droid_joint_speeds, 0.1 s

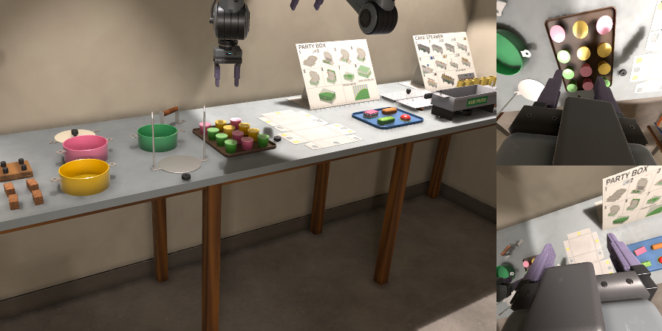R joints -4 0 -1 125 4 -87 -3, 490 -245 1257, 56 0 -83, 0 -100 0, 94. L joints -4 1 -23 90 12 -86 -2, 381 114 1009, 0 1 -100, -22 -97 -1, 58. Torso joints 771. Base. Camera -1246 771 1469, 83 -39 -41, -40 -91 4

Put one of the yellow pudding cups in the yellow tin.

[-0.02, 0.00, 0.00, 0.01, 0.00, 0.02, -0.01, 0.00, 0.03, -0.02, -0.09, -0.10, 0.02, 0.05, 0.05, 0.38, 0.000, 0.000, 0.000, 0.00]
